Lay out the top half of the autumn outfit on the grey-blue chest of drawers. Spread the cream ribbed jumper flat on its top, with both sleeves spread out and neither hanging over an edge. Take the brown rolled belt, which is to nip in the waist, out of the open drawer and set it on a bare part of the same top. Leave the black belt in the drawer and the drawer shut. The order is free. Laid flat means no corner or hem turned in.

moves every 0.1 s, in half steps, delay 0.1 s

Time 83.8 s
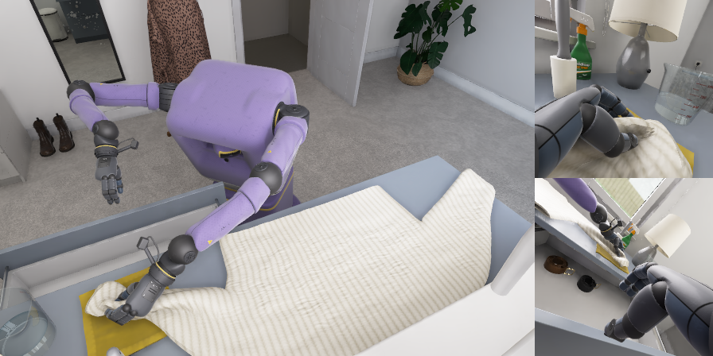C542 R380676429506594466515466407055t517505606i526575607m507575607e327640525 L406684341419559495500508600024t516483605i526444608m507444608e494654421

Li500487498m500487498
Lt500503500i500496499m500496499
Lt500501500
Lt500499500
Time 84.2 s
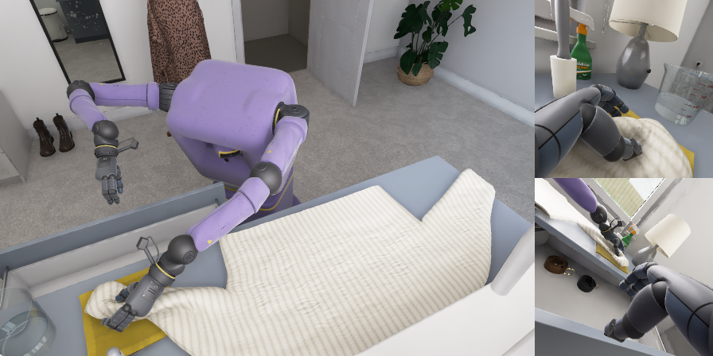C542 R380676429506594466515466407055t517505606i526575607m507575607e327640525 L406684341419559495499508600047t517491605i526428606m507428606e494654421

hold
hold
L503496506
hold
L503496506
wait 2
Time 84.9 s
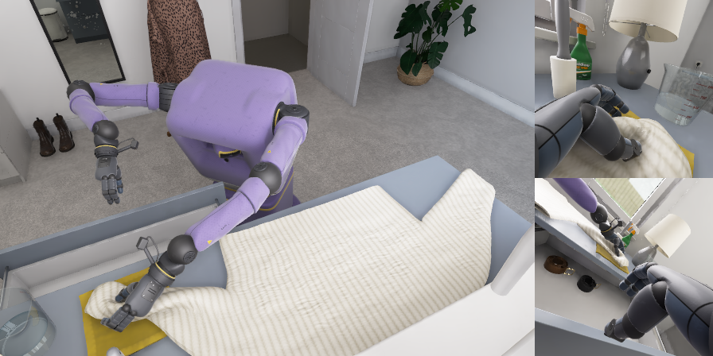C542 R380676429506594466515466407055t517505606i526575607m507575607e327640525 L406684341419559495499508600047t517491605i526428606m507428606e493655421

L505496507
hold
L505490507
L503484506
L503476506
L503468506
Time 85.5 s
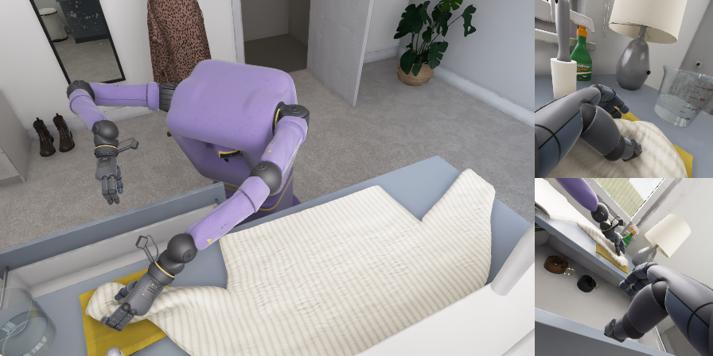C542 R380676429506594466515466407055t517505606i526575607m507575607e327640525 L406681341419559495499508600047t517491605i526428606m507428606e494653421

L507456511
L514444518
L520438527
L526438534e545444498
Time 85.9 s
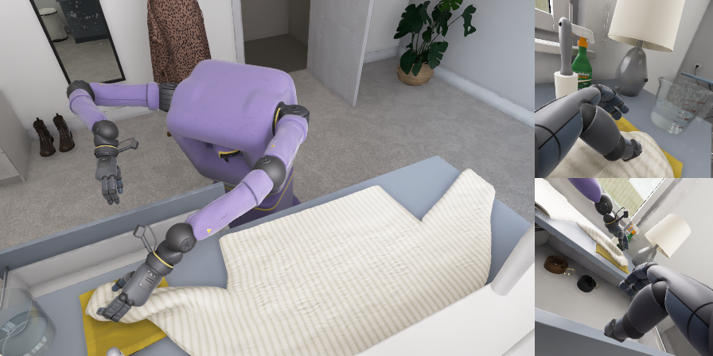C542 R380676429506594466515466407055t517505606i526575607m507575607e327640525 L408671343419559494499509600047t517491605i526428606m507428606e499645420

L526450532e540452502
L519466525e526472502
L512482518e512490500
Le502500500
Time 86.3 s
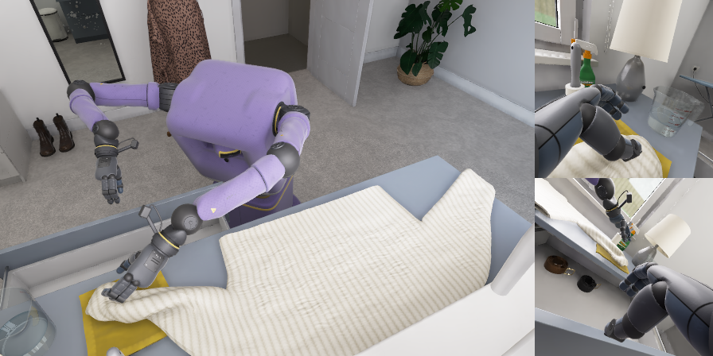C542 R380676429506594466515466407055t517505606i526575607m507575607e327640525 L411663347419559494499509600047t517491605i526428606m507428606e506637421

hold
hold
hold
hold
